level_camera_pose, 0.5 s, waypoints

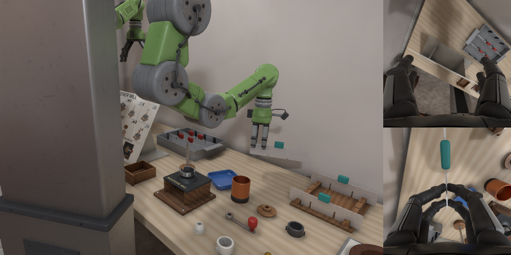R 263 341 893, 1 100 -1, -34 0 -94, 0, tips 18 -6 145, 18 5 146, -18 5 146, -18 -6 146. L -274 59 1313, 0 100 0, 97 0 -24, 126, tips 18 74 147, 18 -74 147, -18 -74 147, -18 74 147. Base. Camera 475, 1 30 95, 100 -2 0
R566585473501600499466500406000t500500500i500500500m500500500r500500500 L432515578500600500597500476126t500500500i500500500m500500500r500500500 B500500500

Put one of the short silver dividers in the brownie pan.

R527586506500600500513500401000t500527483i500460469m500461470r500538471
